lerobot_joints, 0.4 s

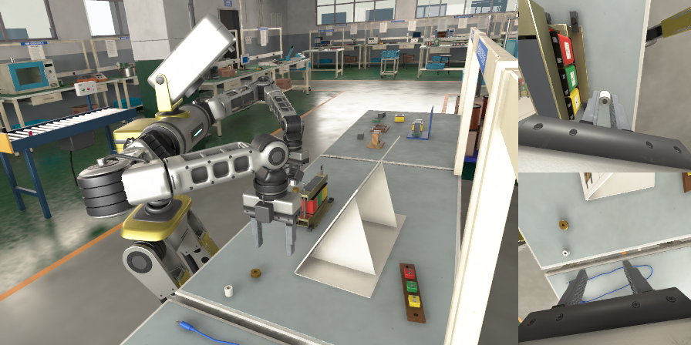R joints 126 76 -119 111 -81 93 -38, 380 -370 192, 0 0 -100, 94 -34 0, 64. L joints 108 46 -117 117 96 -72 122, 386 178 104, 0 0 -100, -82 57 0, 19. Torso joints 387. Base. Camera 467 -997 612, -16 91 -37, 99 15 -6
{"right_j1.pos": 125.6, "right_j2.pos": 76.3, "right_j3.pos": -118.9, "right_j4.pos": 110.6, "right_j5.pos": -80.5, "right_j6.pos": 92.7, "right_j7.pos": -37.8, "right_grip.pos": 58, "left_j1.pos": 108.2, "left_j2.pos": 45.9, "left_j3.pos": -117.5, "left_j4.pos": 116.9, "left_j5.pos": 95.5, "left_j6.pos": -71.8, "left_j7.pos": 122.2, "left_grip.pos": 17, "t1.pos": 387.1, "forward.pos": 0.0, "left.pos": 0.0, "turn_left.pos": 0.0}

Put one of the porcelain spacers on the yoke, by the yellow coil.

{"right_j1.pos": 125.5, "right_j2.pos": 76.4, "right_j3.pos": -119.0, "right_j4.pos": 110.6, "right_j5.pos": -80.6, "right_j6.pos": 92.7, "right_j7.pos": -37.8, "right_grip.pos": 58, "left_j1.pos": 112.6, "left_j2.pos": 42.3, "left_j3.pos": -112.9, "left_j4.pos": 98.6, "left_j5.pos": 105.5, "left_j6.pos": -80.7, "left_j7.pos": 106.8, "left_grip.pos": 8, "t1.pos": 387.8, "forward.pos": 0.0, "left.pos": 0.0, "turn_left.pos": 0.0}
